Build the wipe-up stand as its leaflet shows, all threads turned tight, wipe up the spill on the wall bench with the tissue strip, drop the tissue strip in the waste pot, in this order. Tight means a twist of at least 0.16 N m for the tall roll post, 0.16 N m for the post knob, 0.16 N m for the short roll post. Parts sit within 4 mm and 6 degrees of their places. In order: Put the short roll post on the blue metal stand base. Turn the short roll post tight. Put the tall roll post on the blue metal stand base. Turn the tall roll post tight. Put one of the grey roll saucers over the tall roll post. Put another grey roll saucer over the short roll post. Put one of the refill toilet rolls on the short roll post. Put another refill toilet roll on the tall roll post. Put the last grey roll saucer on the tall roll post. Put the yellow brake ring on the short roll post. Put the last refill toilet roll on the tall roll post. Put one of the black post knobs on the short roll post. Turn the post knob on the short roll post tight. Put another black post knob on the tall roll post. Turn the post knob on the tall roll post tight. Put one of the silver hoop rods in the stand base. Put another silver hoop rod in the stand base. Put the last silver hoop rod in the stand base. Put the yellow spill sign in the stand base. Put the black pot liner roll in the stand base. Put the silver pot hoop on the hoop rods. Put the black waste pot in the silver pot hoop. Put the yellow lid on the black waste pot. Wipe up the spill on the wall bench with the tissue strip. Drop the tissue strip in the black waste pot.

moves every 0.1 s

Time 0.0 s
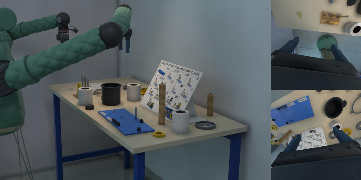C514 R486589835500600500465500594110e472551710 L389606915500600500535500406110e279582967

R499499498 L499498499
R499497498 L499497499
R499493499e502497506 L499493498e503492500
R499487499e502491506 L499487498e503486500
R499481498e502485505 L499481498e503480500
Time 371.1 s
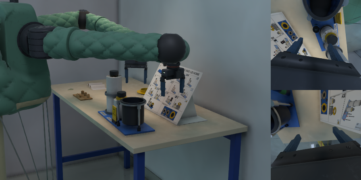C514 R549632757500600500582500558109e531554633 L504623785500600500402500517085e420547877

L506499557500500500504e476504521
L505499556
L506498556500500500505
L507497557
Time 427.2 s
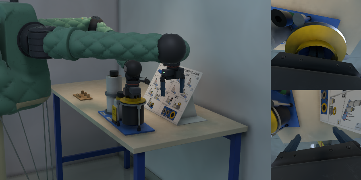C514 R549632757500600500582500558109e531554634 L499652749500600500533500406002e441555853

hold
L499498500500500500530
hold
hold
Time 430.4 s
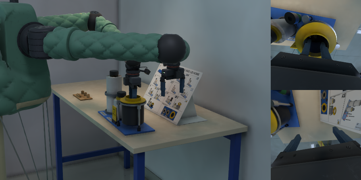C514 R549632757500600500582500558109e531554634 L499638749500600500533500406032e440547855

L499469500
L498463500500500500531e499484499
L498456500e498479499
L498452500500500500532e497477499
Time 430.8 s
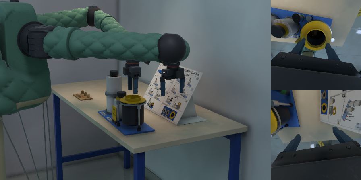C514 R549632757500600500582500558109e531554634 L499624750500600500533500406069e438539856

L498454500e496482501
L499456500500500500516e496483501
L499466500e498488499
L499473500500500500504e499490498
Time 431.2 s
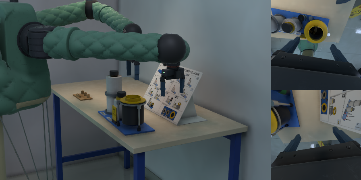C514 R549632757500600500582500558109e531554634 L499607749500600500533500406106e436530856

L499482500
L498488501
L498494500
hold
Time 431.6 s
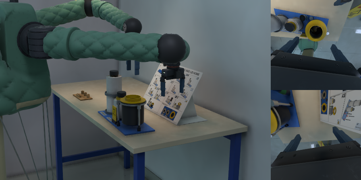C514 R549632757500600500582500558109e531554634 L499602750500600500533500406110e435527857

hold
hold
hold
hold
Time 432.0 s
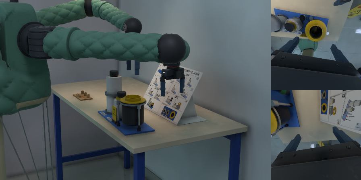C514 R549632757500600500582500558109e531554634 L499602749500600500533500406110e435527856

hold
hold
hold
hold
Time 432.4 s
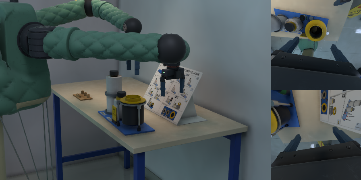C514 R549632757500600500582500558109e531554634 L499602749500600500533500406110e435527856

hold
hold
hold
hold
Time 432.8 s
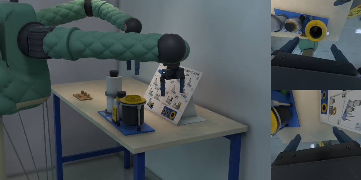C514 R549632757500600500582500558109e531554634 L499602749500600500533500406110e435527856

hold
hold
hold
hold
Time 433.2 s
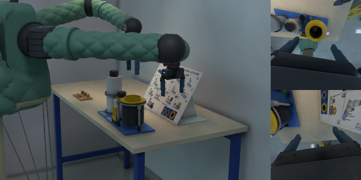C514 R549632757500600500582500558109e531554634 L499602749500600500533500406110e435527856

hold
hold
hold
hold
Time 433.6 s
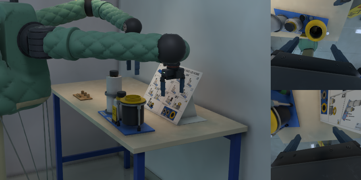C514 R549632757500600500582500558109e531554634 L499602749500600500533500406110e435527856

done
